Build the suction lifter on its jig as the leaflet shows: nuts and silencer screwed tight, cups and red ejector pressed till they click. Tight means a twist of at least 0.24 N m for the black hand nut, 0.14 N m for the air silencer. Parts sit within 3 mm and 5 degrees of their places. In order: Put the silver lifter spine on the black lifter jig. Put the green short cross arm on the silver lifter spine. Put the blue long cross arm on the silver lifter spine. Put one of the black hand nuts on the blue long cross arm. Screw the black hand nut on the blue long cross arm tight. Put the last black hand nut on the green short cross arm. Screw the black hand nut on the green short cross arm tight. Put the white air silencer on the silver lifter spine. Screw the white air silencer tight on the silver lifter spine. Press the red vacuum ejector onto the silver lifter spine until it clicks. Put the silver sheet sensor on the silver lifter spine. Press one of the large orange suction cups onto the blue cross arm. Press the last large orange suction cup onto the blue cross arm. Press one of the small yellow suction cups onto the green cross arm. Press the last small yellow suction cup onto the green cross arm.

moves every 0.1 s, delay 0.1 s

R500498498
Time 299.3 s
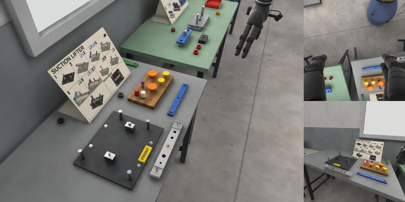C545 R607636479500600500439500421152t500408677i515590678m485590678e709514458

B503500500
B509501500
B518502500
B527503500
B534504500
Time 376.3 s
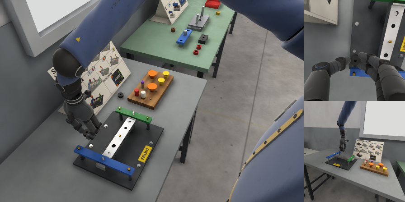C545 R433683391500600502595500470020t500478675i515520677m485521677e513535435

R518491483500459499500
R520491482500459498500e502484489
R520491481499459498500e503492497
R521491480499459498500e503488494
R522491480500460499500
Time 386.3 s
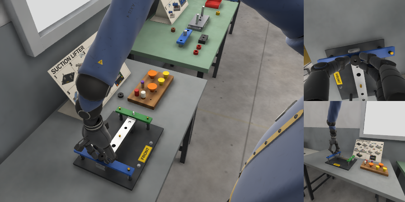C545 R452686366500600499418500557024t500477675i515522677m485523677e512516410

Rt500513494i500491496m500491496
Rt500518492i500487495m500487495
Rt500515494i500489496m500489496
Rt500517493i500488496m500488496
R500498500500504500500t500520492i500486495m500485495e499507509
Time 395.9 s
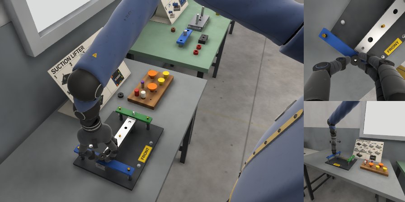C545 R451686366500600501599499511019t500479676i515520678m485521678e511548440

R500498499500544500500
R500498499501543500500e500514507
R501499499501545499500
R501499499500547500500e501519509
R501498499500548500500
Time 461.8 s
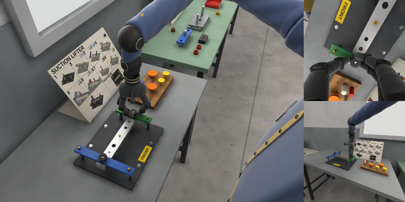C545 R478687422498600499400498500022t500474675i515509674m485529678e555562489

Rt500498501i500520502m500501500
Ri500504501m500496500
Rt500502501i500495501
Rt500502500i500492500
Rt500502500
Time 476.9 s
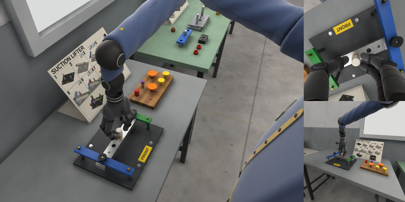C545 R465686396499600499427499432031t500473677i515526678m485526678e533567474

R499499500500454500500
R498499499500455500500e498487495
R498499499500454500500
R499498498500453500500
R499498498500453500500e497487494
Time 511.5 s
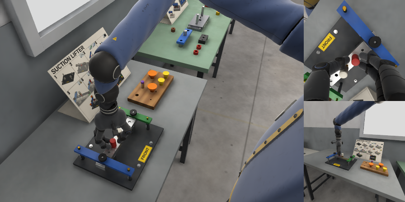C545 R461686383497600500404497471024t500476676i515523678m485523678e524558462

R509459514501497500500
R515463524500495499500
R522473536500492499500
R527484545500491499500e542488532
R528493550500490499500e544491532
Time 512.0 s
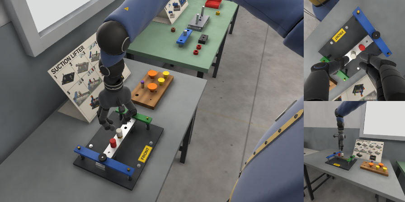C545 R466668392496600500406497465028t500474677i515524678m485524678e537544471

R527497550501489499500e544496531
R525500550501489499500e543499528
R521500553501489499500e543500526
R517500555501488499500e541501523
R513502556501488499500e537502519
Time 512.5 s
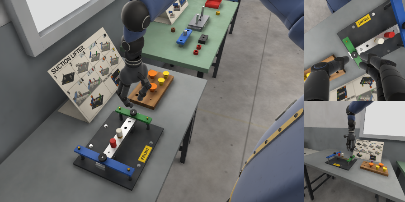C545 R480666421497600500415497447028t500474677i515524678m485525678e562541488

R508503557501488499500e532503516
R504503557501488499500e527504513
R501503557501488500500e522504510
R501504558501489500500e520504509
R501507557501490500500e515505507
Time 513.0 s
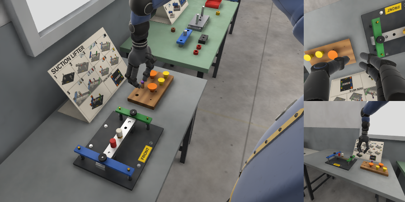C545 R485668457498600499432498427028t500474677i515524678m485525678e580542496

R501512553502490500500
R501520543502491500500
R501525531501493500500
R500526517501495500500
R500524505501497500500
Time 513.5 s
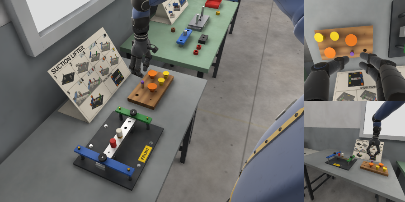C545 R486677483499600499446499416028t500474677i515524678m485525678e585548500

R500516499
R501509497e496505500
R500503498501500501500
R500501498
hold
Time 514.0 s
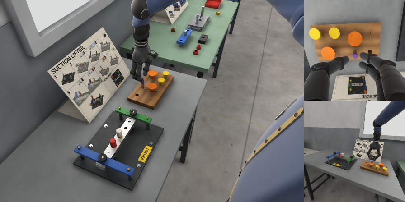C545 R486686485500600500448499414028t500474677i515524678m485525678e583552500

R500499499
hold
hold
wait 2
R501507498t500504500i500496500m500496500
R501515497t500503499i500497499m500497499
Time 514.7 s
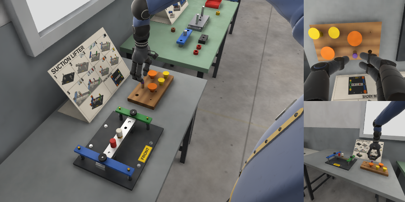C545 R486686485499600500448500414028t500474677i515524678m485525678e583552500

R501519497501500499500t500511496i500492497m500491497
R500518498t500502500i500499500m500498500
R500514498t500507498i500494499m500494499
R501509499t500497502i500501501m500502501
R501504499t500502500i500498500m500498500
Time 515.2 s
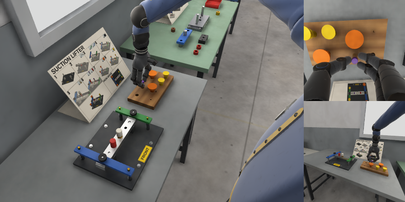C545 R486696485500600501448501414015t500481675i515519677m485518677e580558501

Rt500496502i500503501m500503501
Ri500502501
Rt500503501i500497501m500497501
hold
Rt500505500i500495500m500495500
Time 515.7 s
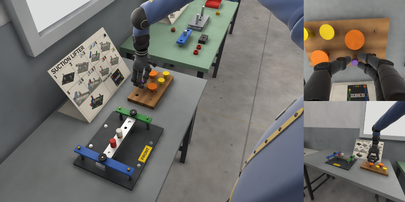C545 R486697485500600501448501414014t500481677i515518678m485518678e580559501

Rt500501500i500499500m500499500
Rt500505498i500496498m500496498
Rt500510496i500493497m500492497
Rt500506497i500496498m500495498
Rt500506498i500496499m500495499
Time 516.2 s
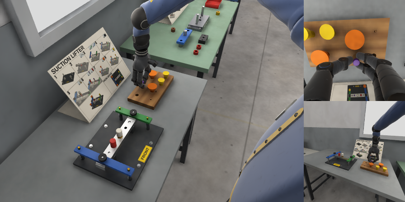C545 R486697485500600501448501414005t500486676i515514677m485514677e580559501

Rt500506497i500494498m500495498
Rt500508497m500494498
Ri500493498m500493498
hold
R500495498t500508497
R500490498
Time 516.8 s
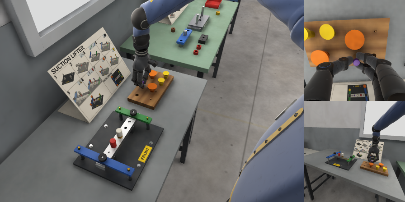C545 R486697485500600501448501414005t500486676i515513677m485513678e580559501

R500485499e502492499
R501482499
R501485498t500507497i500495498m500495498
R500492499
R500498499
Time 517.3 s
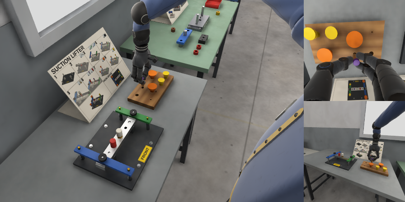C545 R486691485500600501448501414005t500486676i515513677m485513678e582554501

hold
hold
R499492497500499500500
R497485494500497500500
R491479485500493500500
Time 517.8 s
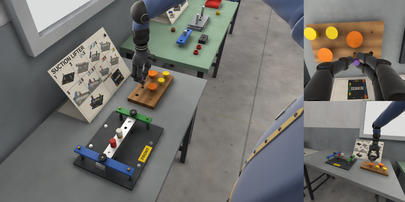C545 R485690485500600501449501414005t500486676i515513677m485513678e581554500

R484476475499487499500e483486490
R476476464499480499500e472482484
R471479455499474499500e463483479
R471482448499469499500e461485477
R475483445498466499500e463485476
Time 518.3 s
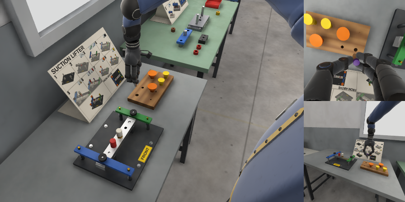C545 R475678469501600500477500403005t500486676i515513677m485513678e570545493

R483484444498464499500e468485476
R489485442497463499500e471484476
R495486439497463499500e474484476
R498486438497463500500e477485477
R501490438496465500500e478488478
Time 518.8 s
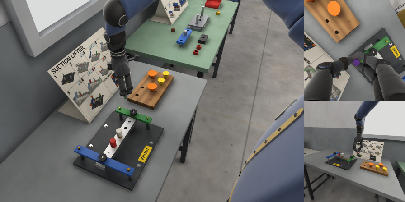C545 R467671438504600498545496411005t500486676i515513677m485513678e553534479

R503494441496468500500e478490478
R503505451497473500500
R502514462497477500500
R502520478498484500500
R501521490498491500500
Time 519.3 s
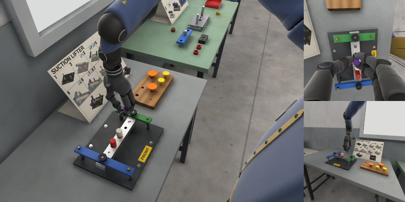C545 R468671409507600496587492450005t500486676i515513677m485513678e540530467

R501515496499496500500
R501508498500498500500
R500503498i500494498
R500501498
hold
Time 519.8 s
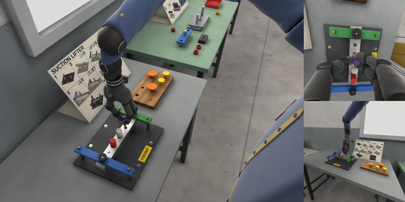C545 R468679407507600495591491459005t500486676i515513677m485513678e537535466

hold
hold
hold
R500499498
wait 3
R501499499
R502501498
R502503498501500500500
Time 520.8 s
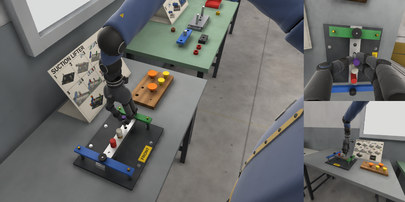C545 R468679407507600495591491459005t500486676i515513677m485513678e537535466

R501506498
R500508498
R500509499e497505500
R500509499
R500509498
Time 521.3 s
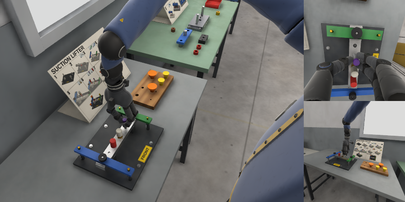C545 R469684407507600496591491459005t500486676i515513677m485513678e535537466

R501506498
hold
hold
Rt500505498i500495498m500496498
Rt500502499i500498499m500499499
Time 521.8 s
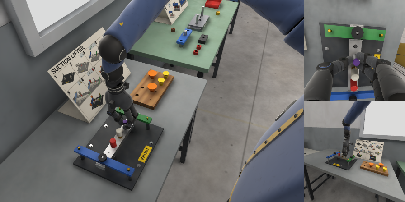C545 R469686407507600496591492459004t500486676i515513677m485513678e534539466

R500500499t500499500i500501500m500501500
Rt500498500i500502500m500502500
Rt500497500i500504500m500503500
Rt500496500i500504500m500504500
Ri500504500m500504500
Ri500502500m500503500
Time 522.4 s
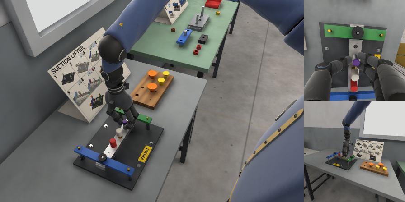C545 R469687407507600496591492459011t500483676i515517677m485516677e534539466

Rt500498500m500502500
Rt500498501i500501501
Rm500501501
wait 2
R500492498
R501484500
R504477509500497500500
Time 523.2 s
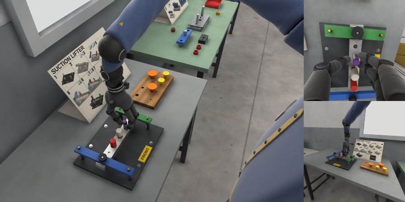C545 R469686407507600496591492459019t500479677i515520678m485520678e534538466

R507474520500494501500t500496500i500504500m500504500
R511478534499489501500t500488500i500512500m500512500e527481514
R514485547499485501500t500482500i500518500m500518500e532487519
R516494554499482501500e535506530
R518501558500479501500e538520537
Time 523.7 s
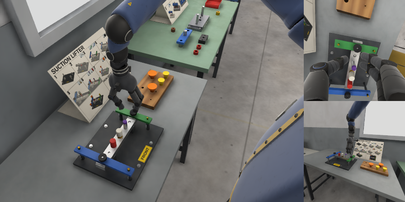C545 R473675422506600496596493474039t500468677i515530678m485530679e547529472

R518504558500477501500e536521533
R518504558500476502500e539523532
R518504558500476502500e539524530
R519504558501475502500e539523527
R519504558501475502500e537520523
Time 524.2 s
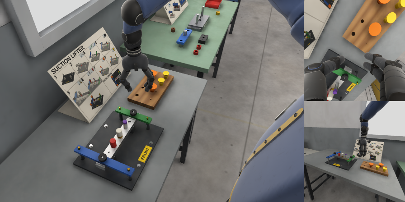C545 R483677455505600497598496518056t500460677i515538678m485538679e570540491

R518504558501476502500e537521521
R518504558501478503500
R518506557501479503500e532515514
R516507552501481502500e528520513
R515510545502484502500
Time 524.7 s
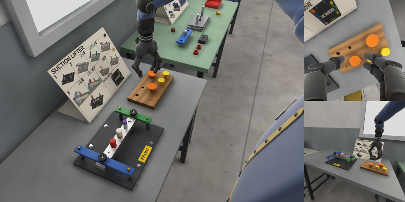C545 R493680489501600498581500559056t500460677i515538678m485538679e591549502

R511512533502489501500
R506512521501493501500e506515505
R502511508e505521506
R501508501501499500500e502517504
R501504499e500511502
